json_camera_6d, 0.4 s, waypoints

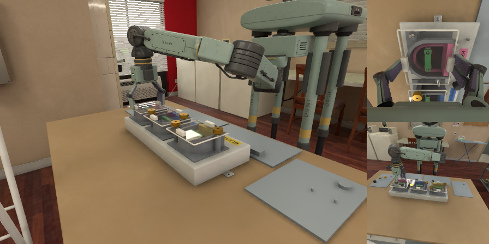R -140 -66 800, 3 94 34, 83 -22 52, 107. Base. Camera 309, -3 -94 -34
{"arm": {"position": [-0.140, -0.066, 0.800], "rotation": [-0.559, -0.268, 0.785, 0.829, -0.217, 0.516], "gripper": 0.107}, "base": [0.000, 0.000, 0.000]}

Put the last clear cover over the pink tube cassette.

{"arm": {"position": [-0.140, -0.066, 0.800], "rotation": [-0.559, -0.268, 0.785, 0.829, -0.218, 0.516], "gripper": 0.117}, "base": [0.000, 0.000, 0.000]}
